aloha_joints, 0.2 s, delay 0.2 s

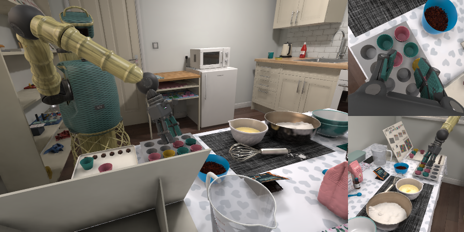R joints 133 4 41 92 -56 -36 38, 833 128 83, 37 19 -91, 45 -89 0, 56. Torso joints 399. Base. Camera 1375 -228 424, -77 53 -37, 58 81 -5
[2.316, 0.066, 0.724, 1.601, -0.979, -0.630, 0.659, 0.50, 0.399, 0.000, 0.000, 0.000]

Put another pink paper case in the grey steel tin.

[2.370, 0.218, 0.668, 1.729, -1.020, -0.606, 0.602, 0.53, 0.398, 0.000, 0.000, 0.000]
